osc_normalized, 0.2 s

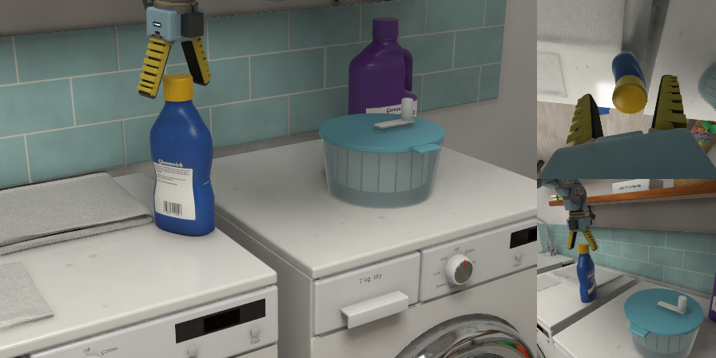R 447 214 244, 7 3 -100, 35 -94 -1, 92. Base. Camera -711 724 537, 81 -48 -34, -51 -86 -1

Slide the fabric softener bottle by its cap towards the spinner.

[-0.003, -0.008, -0.004, -0.023, 0.065, 0.112, -0.99, 0.000, 0.000, 0.000]
